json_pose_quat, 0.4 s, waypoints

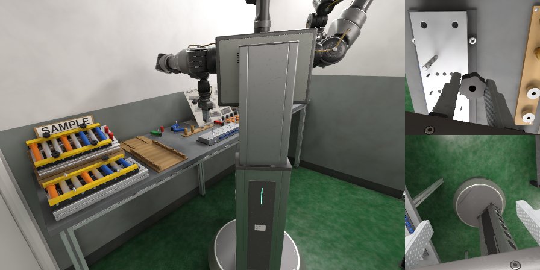R 317 -284 423, 0 0 -100, -62 -78 0, 110. L 366 297 124, 0 0 -100, 78 63 0, 31. Base. Camera -872 95 525, 91 17 -38, 16 -99 -7
{"right": {"position": [0.317, -0.284, 0.423], "rotation": [0.000, -0.945, 0.328, 0.000], "gripper": 0.110}, "left": {"position": [0.366, 0.297, 0.124], "rotation": [0.001, 0.431, 0.902, -0.001], "gripper": 0.031}, "base": [0.000, 0.000, 0.000]}

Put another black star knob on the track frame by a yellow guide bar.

{"right": {"position": [0.317, -0.284, 0.422]}, "left": {"gripper": 0.000}, "base": [-0.023, -0.001, 0.091]}
